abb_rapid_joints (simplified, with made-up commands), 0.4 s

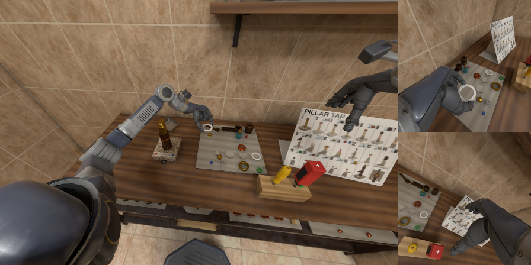R joints 47 95 -45 87 69 -105 31, 531 -261 388, 0 0 -100, 100 0 0, 96, tips 15 -12 123, 21 106 124, 4 106 125, -13 107 122, -28 104 102. L joints 45 69 -61 76 93 -73 8, 566 135 204, -25 -51 -82, -90 44 0, 28, tips 15 -17 124, 15 -75 125, 6 -44 63, -10 -42 56, -22 -42 51. Torso joints 550. Base. Head 18 44. Camera 112 25 615, 68 22 -70, 31 -95 0
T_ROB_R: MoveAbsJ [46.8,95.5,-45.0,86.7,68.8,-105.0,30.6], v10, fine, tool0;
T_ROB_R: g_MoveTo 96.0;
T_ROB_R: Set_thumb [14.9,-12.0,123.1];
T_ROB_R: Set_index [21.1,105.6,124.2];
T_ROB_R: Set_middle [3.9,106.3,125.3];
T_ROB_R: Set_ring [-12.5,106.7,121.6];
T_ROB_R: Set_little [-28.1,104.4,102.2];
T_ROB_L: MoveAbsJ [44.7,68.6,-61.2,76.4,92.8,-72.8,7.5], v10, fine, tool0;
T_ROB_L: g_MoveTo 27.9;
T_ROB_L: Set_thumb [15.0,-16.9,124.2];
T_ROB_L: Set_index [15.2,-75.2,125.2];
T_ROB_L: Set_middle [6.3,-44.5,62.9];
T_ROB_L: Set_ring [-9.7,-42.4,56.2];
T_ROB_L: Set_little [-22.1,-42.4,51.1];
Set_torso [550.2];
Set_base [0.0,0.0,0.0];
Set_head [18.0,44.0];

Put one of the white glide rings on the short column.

T_ROB_R: MoveAbsJ [46.7,95.5,-45.0,86.6,68.8,-105.0,30.6], v10, fine, tool0;
T_ROB_L: MoveAbsJ [54.3,71.9,-57.5,73.2,99.7,-82.1,0.0], v300, fine, tool0;
T_ROB_L: g_MoveTo 12.6;
T_ROB_L: Set_thumb [15.5,-28.7,123.0];
T_ROB_L: Set_index [16.4,-63.2,123.4];
T_ROB_L: Set_middle [6.4,-44.5,62.9];
T_ROB_L: Set_ring [-9.8,-42.5,56.1];
T_ROB_L: Set_little [-21.8,-42.4,51.0];
Set_base [-0.1,-0.1,0.0];
